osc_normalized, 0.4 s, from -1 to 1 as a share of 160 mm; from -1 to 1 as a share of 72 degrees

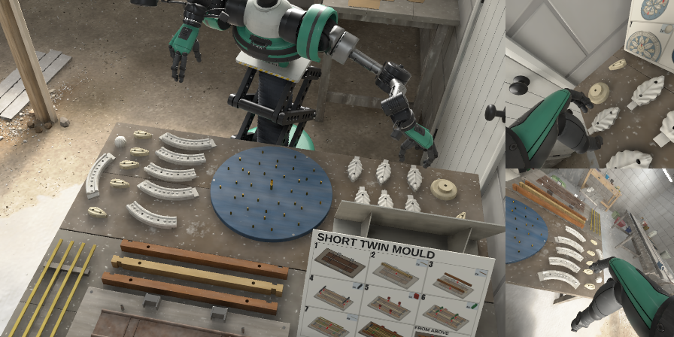R 502 -63 245, 0 0 -100, 100 0 0, 96, tips 15 -12 123, 23 106 124, 6 106 125, -10 40 66, -21 39 60. L 374 683 83, 0 -1 -100, 24 -97 1, 57, tips 15 -11 124, 24 -83 126, 6 -82 125, -10 -40 67, -22 -39 60. Base. Camera 1656 787 1309, -60 -32 -73, -48 88 1

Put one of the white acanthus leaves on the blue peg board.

[0.000, 0.000, 0.000, 0.000, 0.000, 0.000, -1.00, 0.000, 0.000, 0.000, 0.000, 0.000, 0.000, 0.000, 0.000, 0.000, 0.000, 0.000, 0.000, 0.000, 0.000, 0.000, -0.009, 0.064, -0.165, 0.002, -0.001, 0.053, -0.19, 0.000, 0.000, 0.000, 0.000, 0.000, 0.000, 0.000, 0.000, 0.000, 0.000, 0.000, 0.000, 0.000, 0.000, 0.000, 0.000, 0.000, 0.000]
